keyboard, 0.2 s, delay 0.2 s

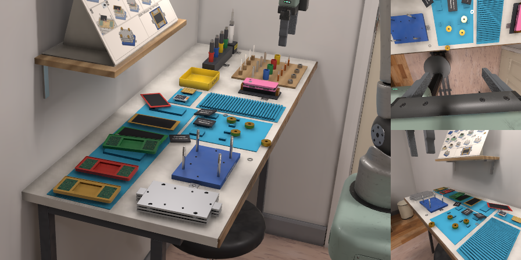R 278 522 1716, 0 100 0, 33 0 94, 110. Camera 839, 2 43 90, 100 -5 0

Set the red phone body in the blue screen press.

> a17 f10 s9 j1 x26
